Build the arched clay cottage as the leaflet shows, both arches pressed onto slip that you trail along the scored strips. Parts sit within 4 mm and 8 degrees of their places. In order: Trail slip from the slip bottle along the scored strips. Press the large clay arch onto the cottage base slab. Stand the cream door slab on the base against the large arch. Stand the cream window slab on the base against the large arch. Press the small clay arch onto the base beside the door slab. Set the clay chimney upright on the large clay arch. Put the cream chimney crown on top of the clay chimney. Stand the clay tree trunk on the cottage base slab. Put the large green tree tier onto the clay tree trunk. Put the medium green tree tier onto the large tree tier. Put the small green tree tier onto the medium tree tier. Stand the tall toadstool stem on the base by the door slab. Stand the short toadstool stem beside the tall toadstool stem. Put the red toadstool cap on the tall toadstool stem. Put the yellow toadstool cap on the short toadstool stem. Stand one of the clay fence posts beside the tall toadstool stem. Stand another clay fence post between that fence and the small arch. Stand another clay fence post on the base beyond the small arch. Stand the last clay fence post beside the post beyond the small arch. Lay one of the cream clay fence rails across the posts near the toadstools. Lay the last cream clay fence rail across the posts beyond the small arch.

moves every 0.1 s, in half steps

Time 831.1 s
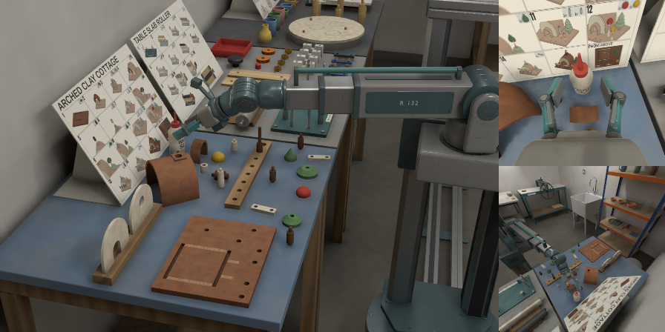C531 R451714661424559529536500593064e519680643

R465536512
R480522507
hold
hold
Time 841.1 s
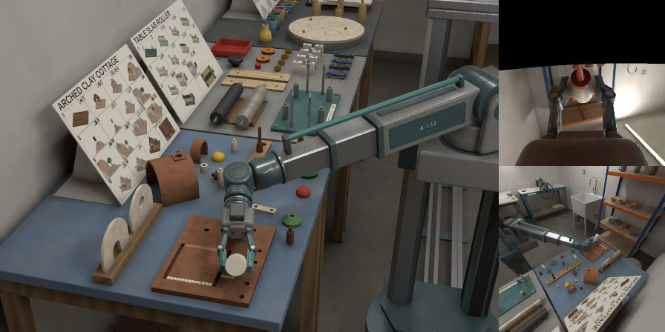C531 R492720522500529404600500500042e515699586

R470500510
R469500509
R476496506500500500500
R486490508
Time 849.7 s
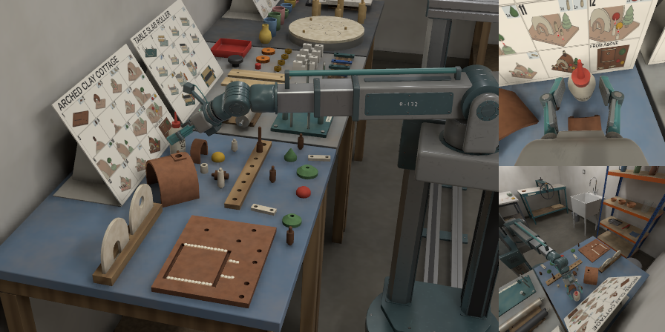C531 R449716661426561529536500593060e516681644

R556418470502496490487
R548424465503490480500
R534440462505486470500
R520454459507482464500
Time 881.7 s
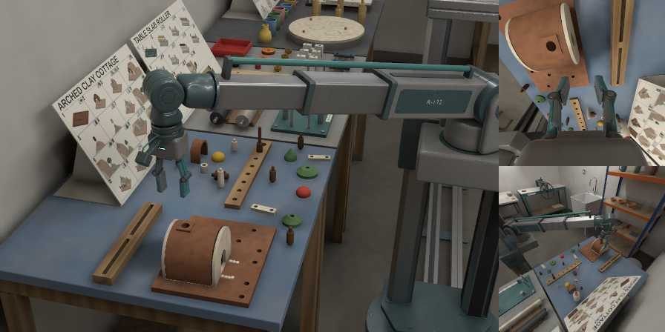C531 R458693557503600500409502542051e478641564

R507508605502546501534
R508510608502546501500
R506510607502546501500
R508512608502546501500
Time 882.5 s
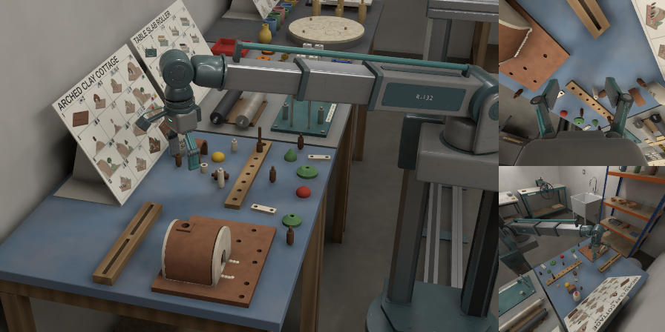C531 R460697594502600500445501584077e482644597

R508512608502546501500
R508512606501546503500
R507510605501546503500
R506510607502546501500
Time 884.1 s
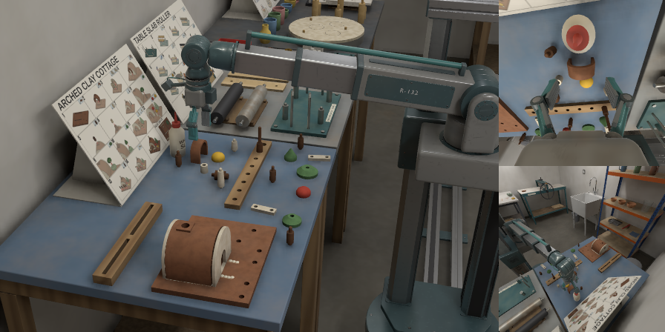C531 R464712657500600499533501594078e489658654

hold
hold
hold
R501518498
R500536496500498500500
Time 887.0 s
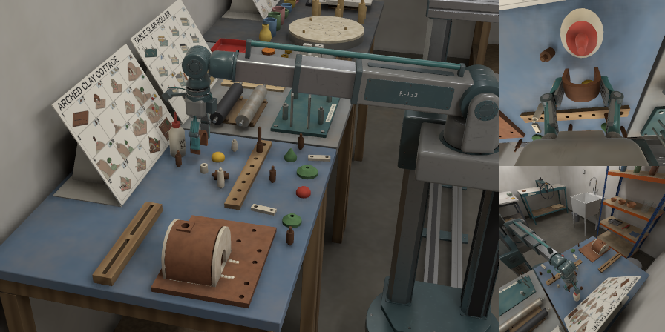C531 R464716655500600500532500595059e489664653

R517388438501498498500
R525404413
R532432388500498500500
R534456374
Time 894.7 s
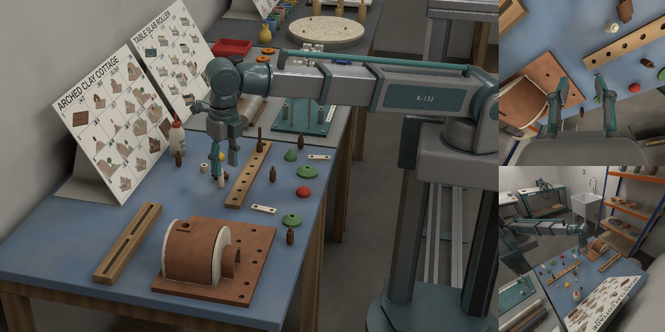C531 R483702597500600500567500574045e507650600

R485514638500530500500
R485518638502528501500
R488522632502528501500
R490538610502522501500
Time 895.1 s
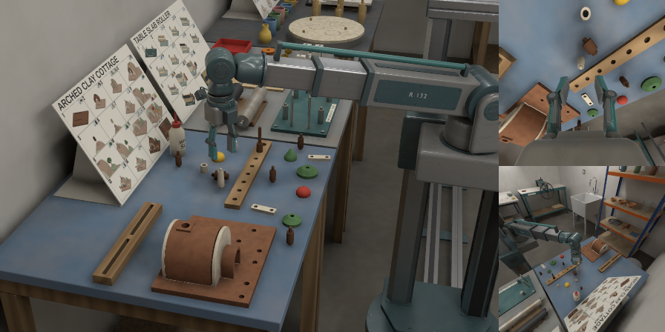C531 R481706620500600500579500562045e506653620

R492554583500516500500
R495558547
R498548523501504498500
R499528508
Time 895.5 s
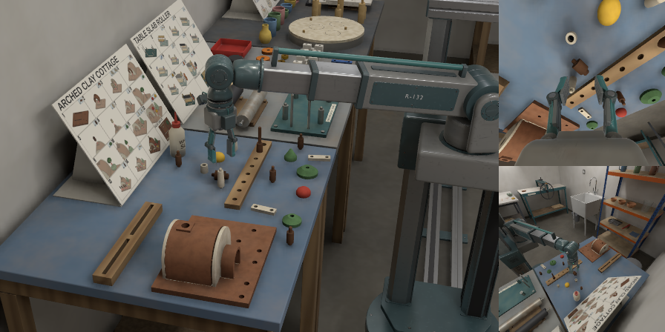C531 R480715628500600499582500557045e505660630

R501514503
hold
hold
hold
R494492500500492500500
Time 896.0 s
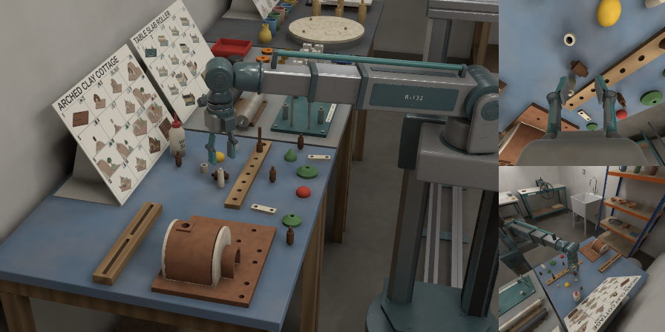C531 R480716628501600500582500557045e505661630

R489484500500484500491
R482478502500470500500
R478476502500458500500
R482482502500444500500
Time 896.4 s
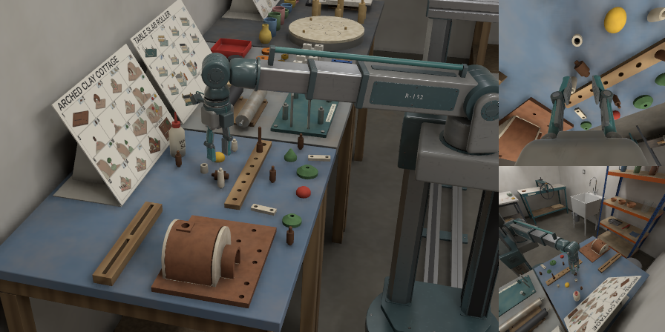C531 R478713629501600500573500569036e502659630

R491492501500428500500
R498498499500410500500
R500500500499394502500
R500500500499382502500
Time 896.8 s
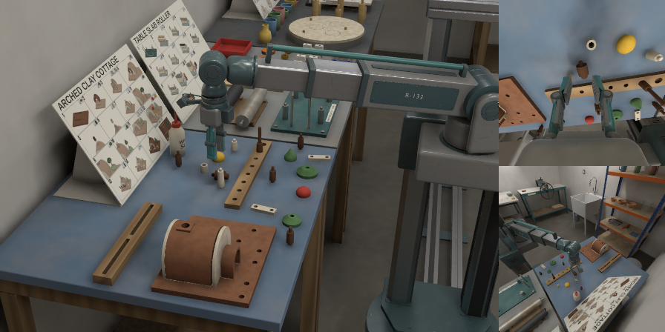C531 R477711629500600500532500595036e501658630

R500500500500372500500
R500500500500366500500
R500500500500364500500
R500500500500364500500
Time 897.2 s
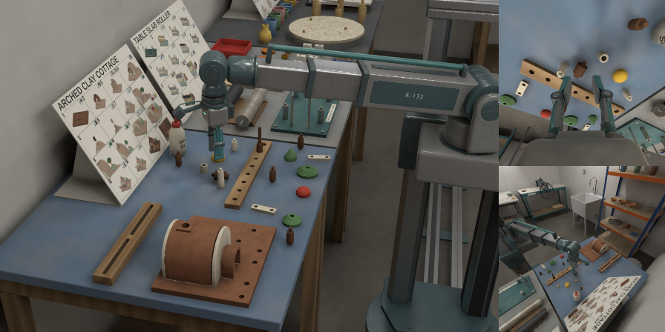C531 R477711629500600500457500590036e501658630

R500500500500364500500
R500500500500364500500
R500500500500362500500
R500500500500362500500
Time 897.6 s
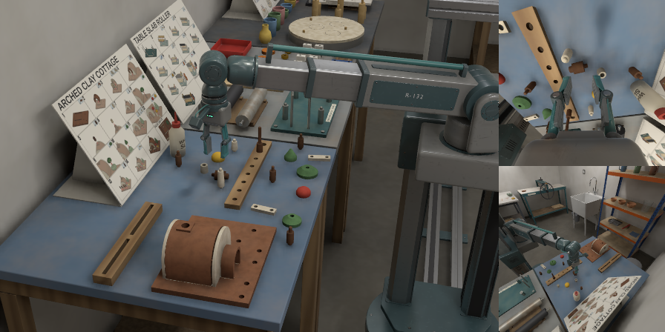C531 R477711629500600500405500532036e501658630

R500500500500364500500
R500500500500366500500
R500500500500368500500
R500500500500376500500
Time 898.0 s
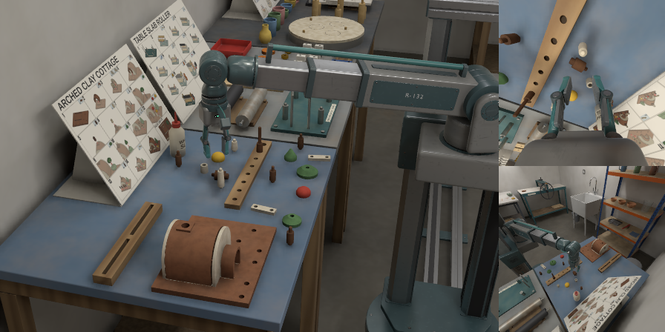C531 R477711629500600500411500455036e501658630

R500500500500386500500
R500500500500400500500
R500502500499414497500
R498506499494438487500
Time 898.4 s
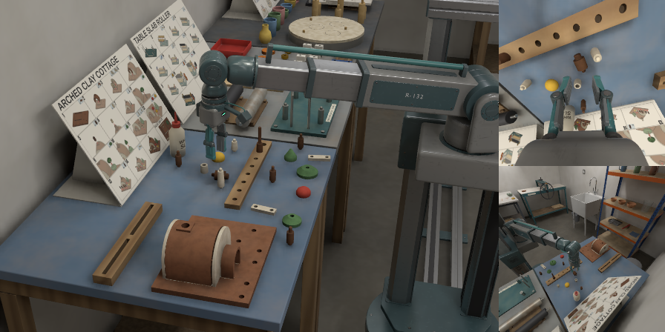C531 R477711629500600500453500412036e501658630

R498512499492460477500
R496516499491476469500
R498516499491482469500
R498514499492486471500
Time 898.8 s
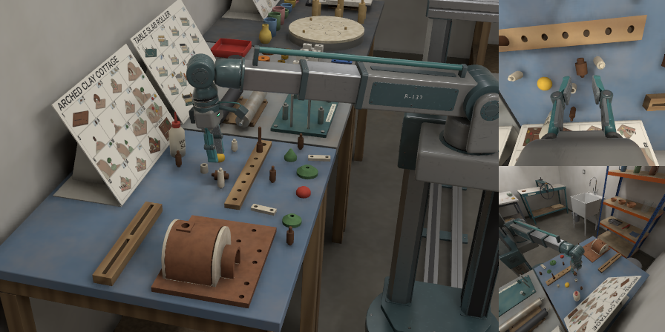C531 R476714629516599497472501404036e492660631

R497512501492488476500
R497510501493492480500
R497506501495494485500
hold
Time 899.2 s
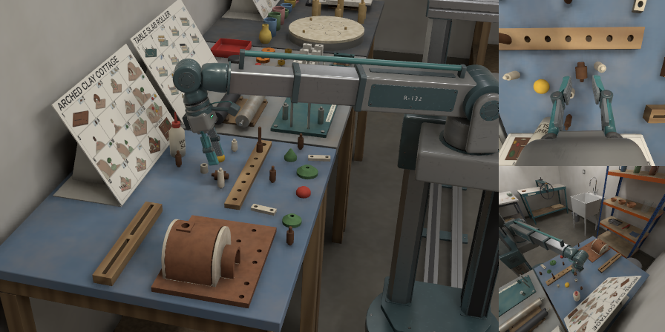C531 R476716629528596494478500402036e485663633

hold
hold
R499522502
R499542504
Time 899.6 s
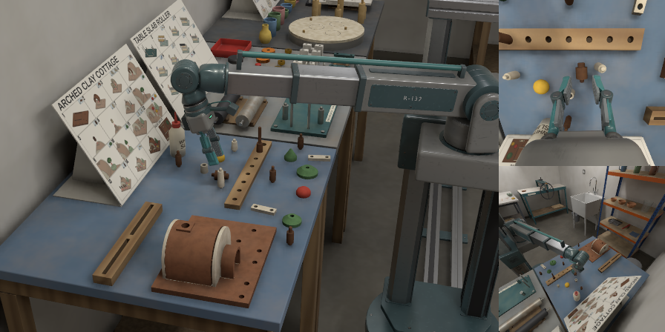C531 R476716629530595494479500402036e484664633

R499560504
R499562502
R500556500
R500542500
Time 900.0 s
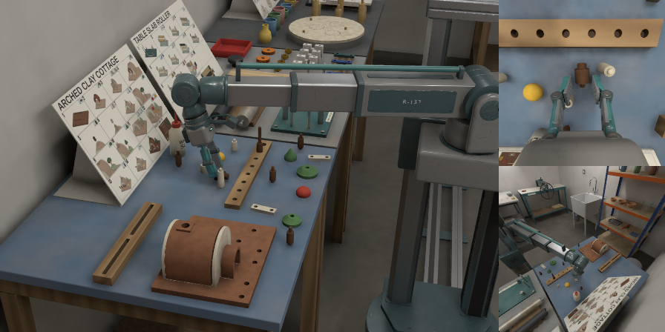C531 R476726629530595494478500402036e483673633

R500526500
R500512500500500500500
hold
R500500500498500499464
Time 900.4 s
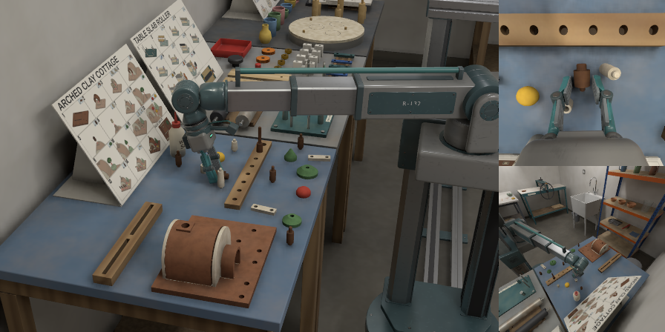C531 R476730629530595494479500402036e483676633

hold
hold
hold
hold
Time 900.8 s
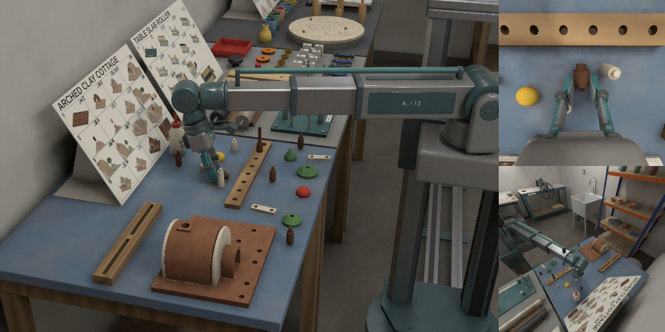C531 R476729629530595493479500402025e483676634

hold
hold
hold
hold
hold
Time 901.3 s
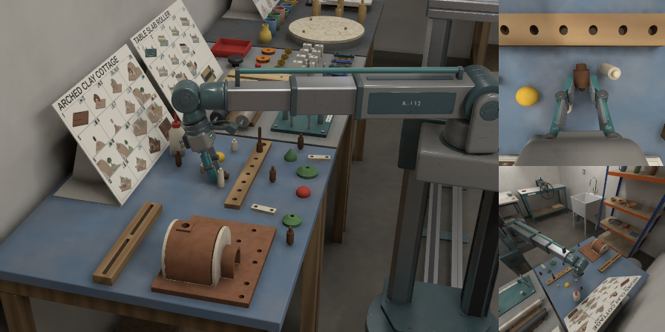C531 R476729629530595493478500402024e483676634

R500474500
R501444498
R498406493504500501500
R498386482505502504500
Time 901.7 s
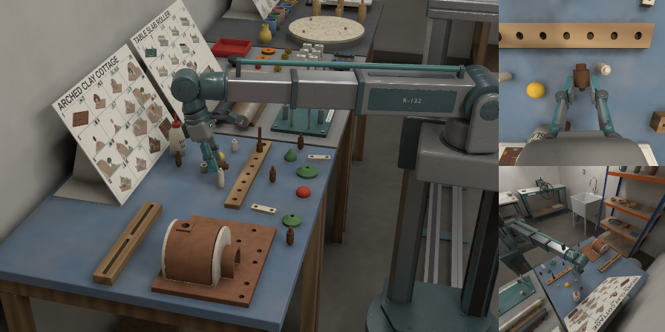C531 R475719629530595494478500402024e483669633

R495390462515504512500
R496406443522508521500
R494430427530510529500
R492446422530512533500
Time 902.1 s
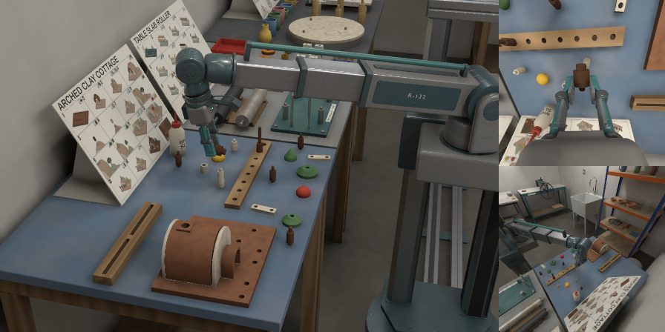C531 R474704619517598505473510404024e488653621

R490458419529514535500
R491466417529514537500
R492472415529512537500
R491476413529512537500
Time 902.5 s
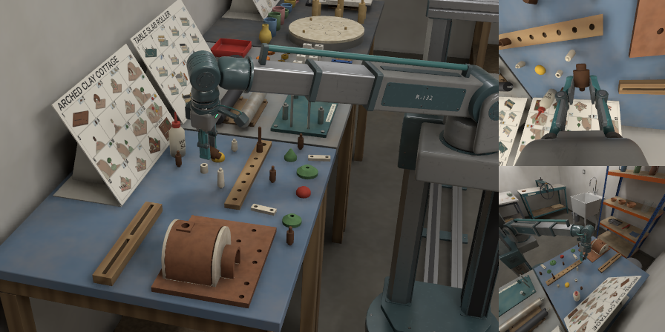C531 R473698605498598522463520409024e497647601

R491480413528512539500
R491480411525512540500
R491482411525510540500
R491482411523510541500
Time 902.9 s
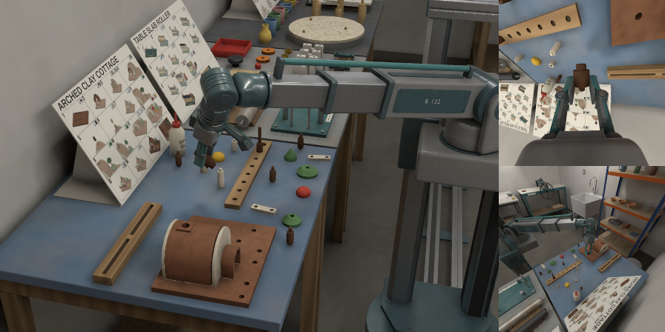C531 R471695590478590538452524416024e505648581

R490482410523510541500
R491482411522510543500
R491480411522508543500
R491480411520508544500
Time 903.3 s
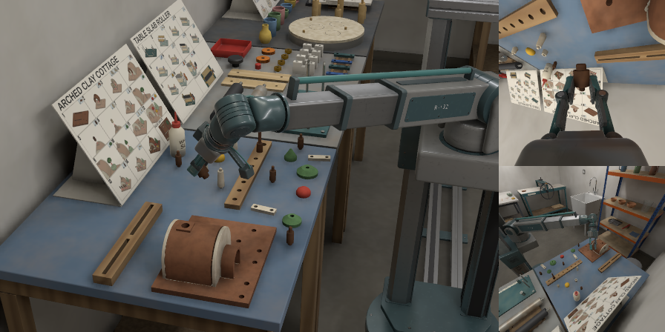C531 R470691575460576551441521422024e513651561

R492480409520506544500
R490482408520506544500
R490482408520506544500
R490484408517504545500
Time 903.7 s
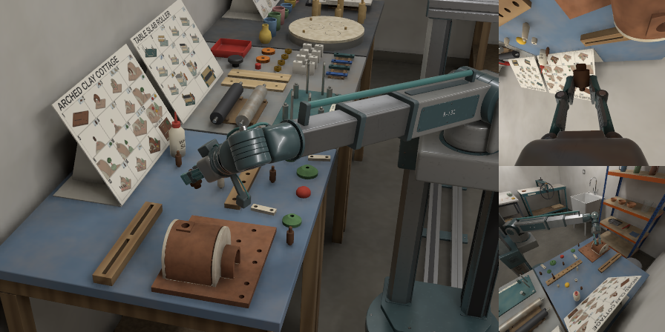C531 R468688559444557560434513426024e519657542

R493490407517502545500
R493496407515502544500
R493512412513502537500
R493524418510500530500
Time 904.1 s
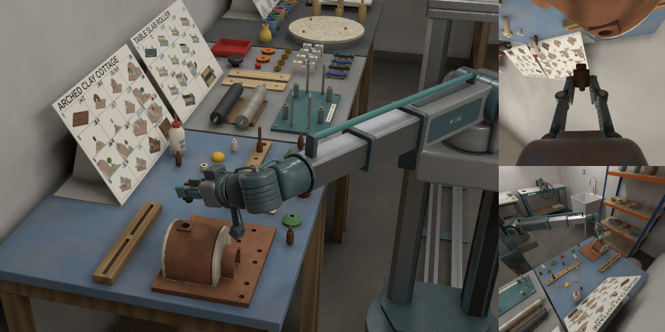C531 R467688544434537565431503428024e523667526

R496534438505500519500
R497534463
R498524482
hold
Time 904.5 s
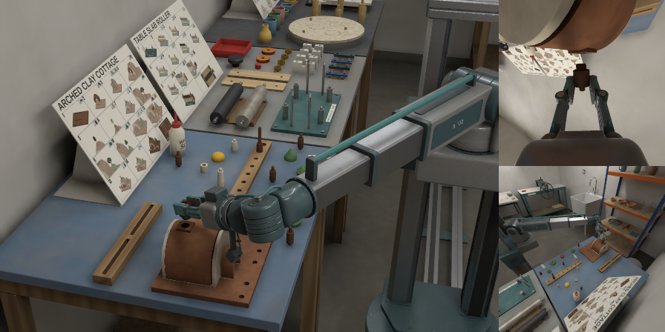C531 R466693537431531566431500428024e523675517

hold
R500502500
hold
R500502500502500501500
hold
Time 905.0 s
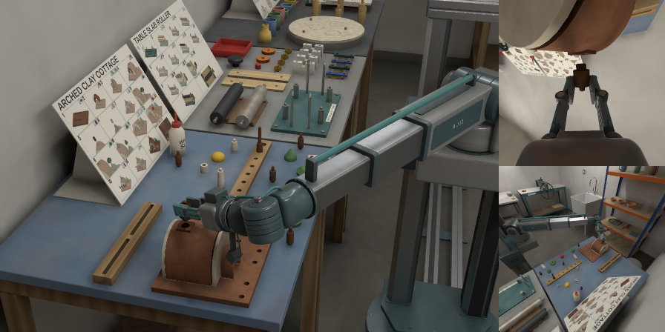C531 R466694537431531566431500428024e523676517

R500500500
hold
R500502500
R501508498
R499512497
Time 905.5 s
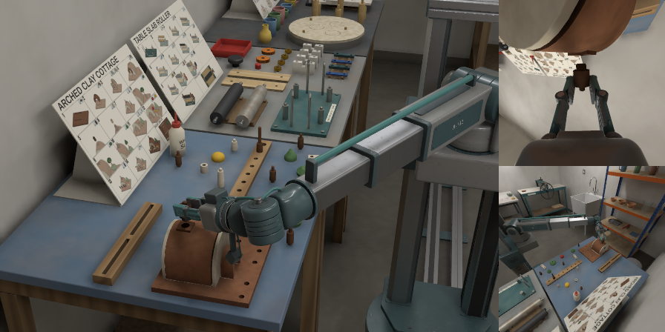C531 R466694537431531566431500428024e523677517

R499514497
R499512497
R501510498
R501510498
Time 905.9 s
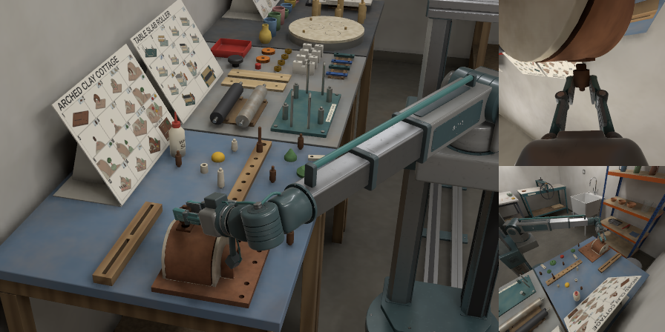C531 R466696537431531566431500428024e523678517

R500510500
R500514500
R500516500
R500516500
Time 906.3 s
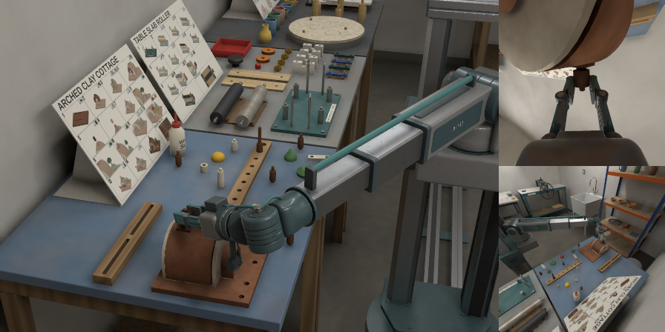C531 R466698536431531566431500428024e523680517

R500510500
hold
hold
R500502500500500500512
hold
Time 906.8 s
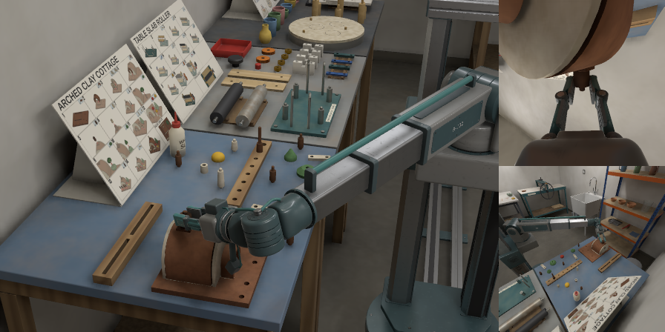C531 R466699536431531566431500428024e523681516

hold
hold
hold
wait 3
R500474500
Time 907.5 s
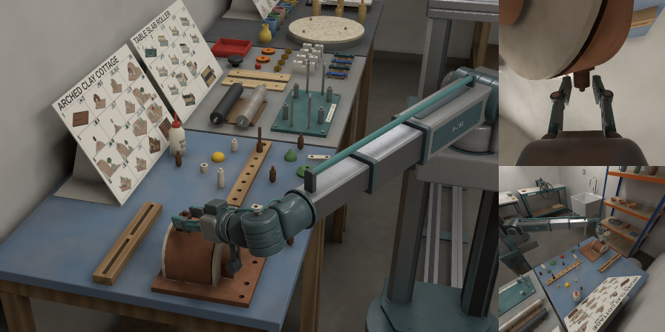C531 R466700536431531566431500428037e523681517

R499446504
R500428522496500499500
R500430545493500495500
R500452577482502491500
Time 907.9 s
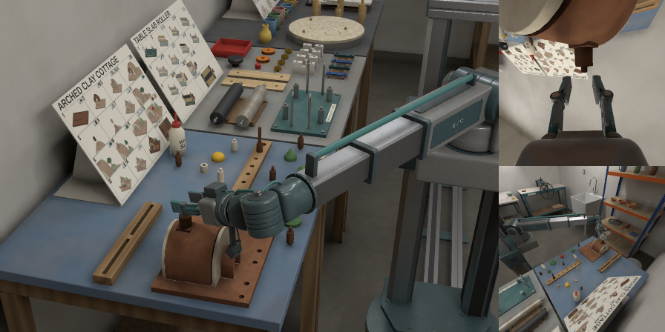C531 R466690539432533565431499428037e523672520

R501476603471506487500
R501500620463508484500
R501516625460510482500
R502522623459510480500
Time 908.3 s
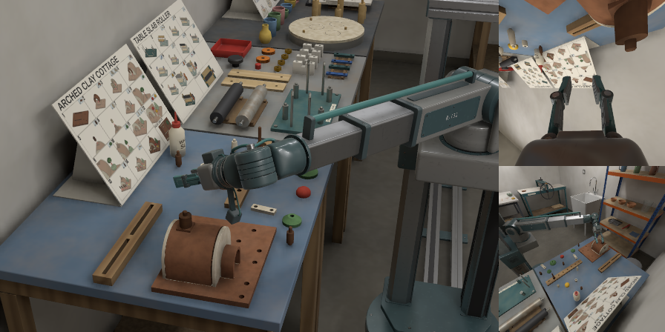C531 R466688558438550560428492431037e521662539

R502526623457510479500
R502526623457512477500
R502526623457514477500
R503526621460514476500
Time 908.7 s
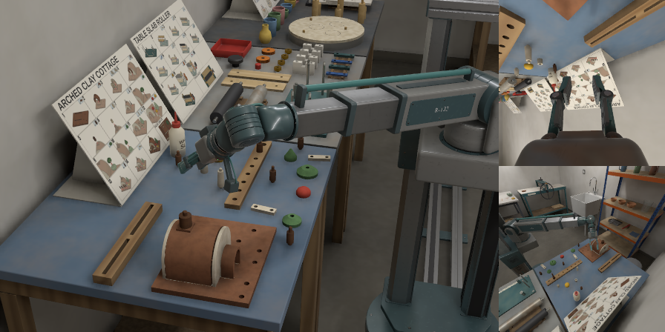C531 R466693579449571549422486440037e517655564

R503526621460516476500
R505526622462516477500
R502526623463516475500
R504526624463518473500
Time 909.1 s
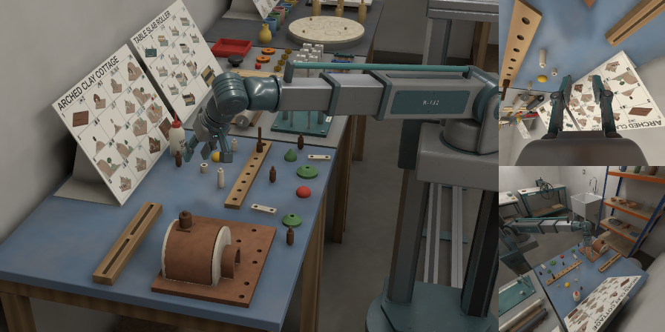C531 R467697600464587534414484451037e510652589

R502528623463518473500
R503532621463518473500
R502540618466518472500
R504552613467520470500
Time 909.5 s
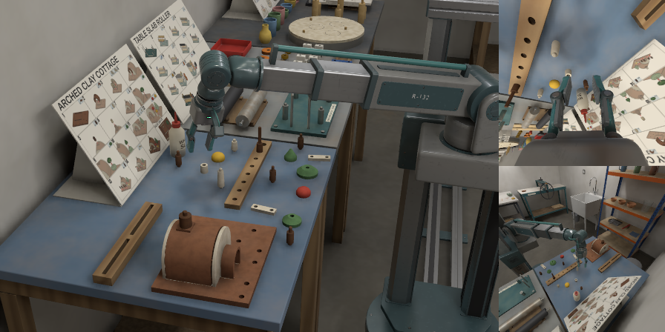C531 R467703621482597517408489463037e502652615

R503562604468520471500
R503572587475516475500
R501576565483510483500
R502568539491506490500
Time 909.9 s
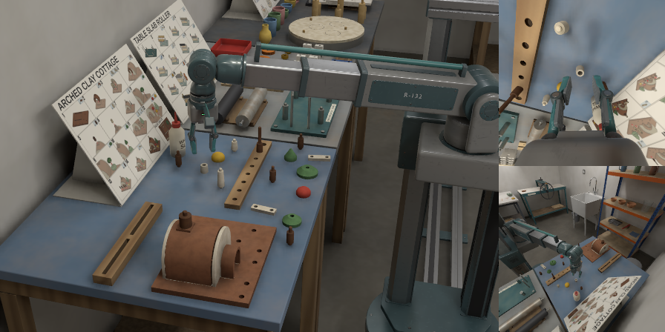C531 R468714636498600502404498473037e494660636

R501552520
R502532507
hold
R500504500500500500500
